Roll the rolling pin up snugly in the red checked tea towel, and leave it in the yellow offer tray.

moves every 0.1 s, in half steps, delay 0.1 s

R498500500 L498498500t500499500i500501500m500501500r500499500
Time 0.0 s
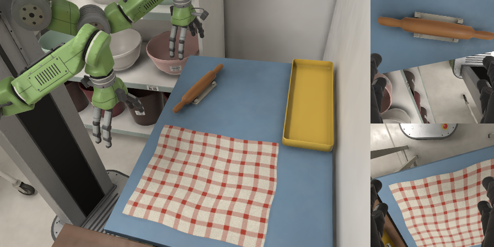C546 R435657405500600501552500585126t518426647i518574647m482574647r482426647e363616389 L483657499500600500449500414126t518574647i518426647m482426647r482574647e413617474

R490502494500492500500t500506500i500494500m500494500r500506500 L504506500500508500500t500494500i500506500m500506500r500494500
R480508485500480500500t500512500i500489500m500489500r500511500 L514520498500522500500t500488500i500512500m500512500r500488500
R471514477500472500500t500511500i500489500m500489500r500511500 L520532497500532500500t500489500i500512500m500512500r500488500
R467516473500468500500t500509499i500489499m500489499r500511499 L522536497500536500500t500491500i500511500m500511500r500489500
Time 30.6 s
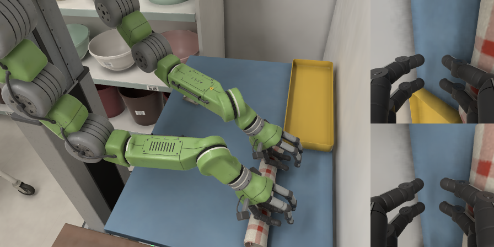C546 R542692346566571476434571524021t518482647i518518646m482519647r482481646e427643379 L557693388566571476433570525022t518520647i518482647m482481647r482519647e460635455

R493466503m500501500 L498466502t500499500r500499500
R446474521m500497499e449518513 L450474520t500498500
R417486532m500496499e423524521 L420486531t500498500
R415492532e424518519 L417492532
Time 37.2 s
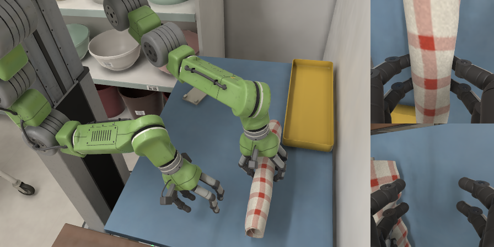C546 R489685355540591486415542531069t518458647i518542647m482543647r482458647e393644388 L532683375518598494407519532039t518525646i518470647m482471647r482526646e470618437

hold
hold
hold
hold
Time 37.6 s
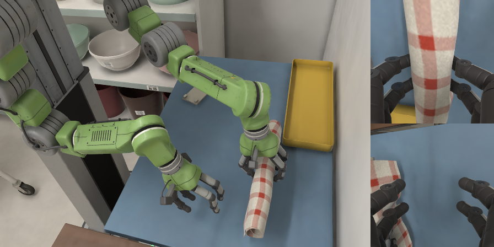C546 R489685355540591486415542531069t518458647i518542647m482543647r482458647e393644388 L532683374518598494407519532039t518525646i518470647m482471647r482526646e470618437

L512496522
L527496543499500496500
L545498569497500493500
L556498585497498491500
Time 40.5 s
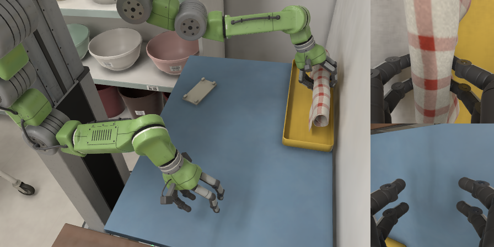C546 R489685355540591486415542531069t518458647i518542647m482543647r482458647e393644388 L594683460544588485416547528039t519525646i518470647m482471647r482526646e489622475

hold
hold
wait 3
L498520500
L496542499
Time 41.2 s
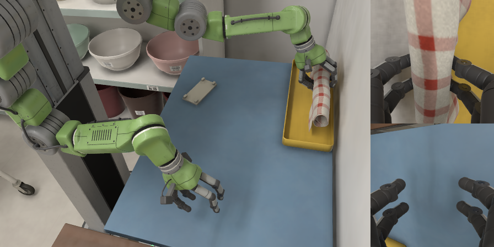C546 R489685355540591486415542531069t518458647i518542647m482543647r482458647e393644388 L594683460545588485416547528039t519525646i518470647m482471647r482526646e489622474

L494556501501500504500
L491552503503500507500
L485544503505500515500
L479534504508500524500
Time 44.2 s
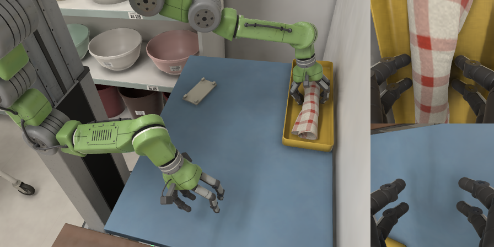C546 R489685355540591486415542531069t518458647i518542647m482543647r482458647e393644388 L588698462525597492408526530062t518539647i518461647m482461647r482539647e498615473

L489428502t500503500i500498500m500498500r500503500e482506501
Re504506499 L470430509t500508500i500493500m500492500r500508500e464512506
L444442517t500509500i500492500r500509500
L418454526t500506500
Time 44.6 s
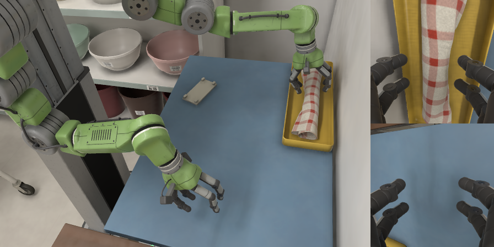C546 R489685355540591486415542531069t518458647i518542647m482543647r482458647e393644388 L584684463525596492408526530072t519544647i518457647m482456647r482544647e489619474

L405460530
L403468532
L412472529
L431480522
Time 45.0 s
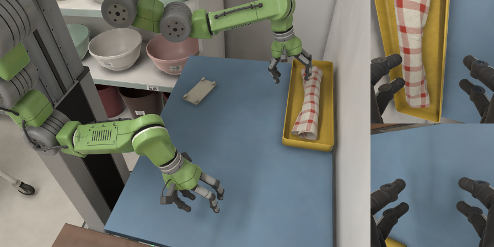C546 R489685355540591486415542531069t518458647i518542647m482543647r482458647e393644388 L565676469526596492408527529079t519548647i518452647m482453647r482548647e471624477

L453486516
L476494508
hold
hold
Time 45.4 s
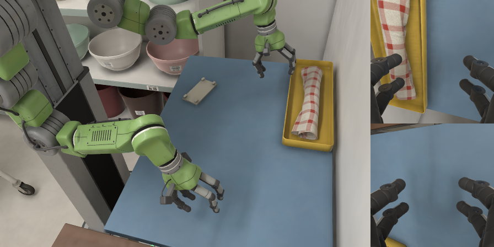C546 R489685355540591486415542531069t518458647i518542647m482543647r482458647e393644388 L557674472525596492408526530079t519548647i518452647m482453647r482548647e465625478

hold
hold
hold
hold
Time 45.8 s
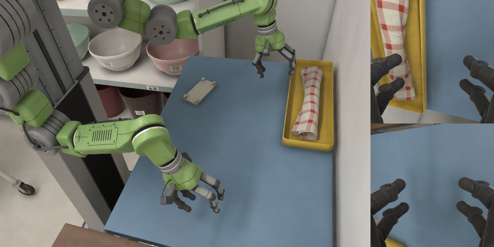C546 R489685355540591486415542531069t518458647i518542647m482543647r482458647e393644388 L557674472525597492408526530079t519548647i518452647m482453647r482548647e466625478

L498498500
hold
hold
hold
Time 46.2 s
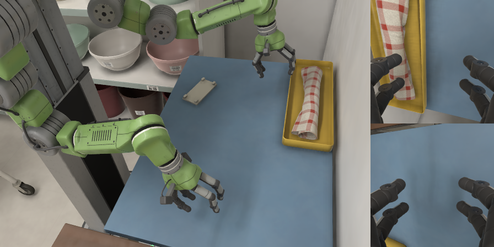C546 R489685355540591486415542531069t518458647i518542647m482543647r482458647e393644388 L557674472525597492408526530079t519548647i518452647m482453647r482548647e466625478

hold
hold
hold
hold
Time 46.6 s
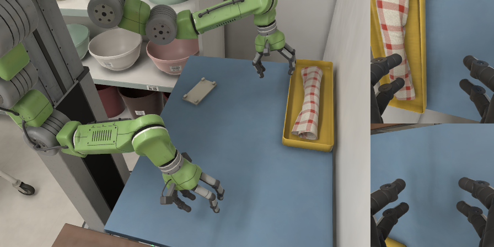C546 R489685355540591486415542531069t518458647i518542647m482543647r482458647e393644388 L557674472525597492408526530079t519548647i518452647m482453647r482548647e466625478

done
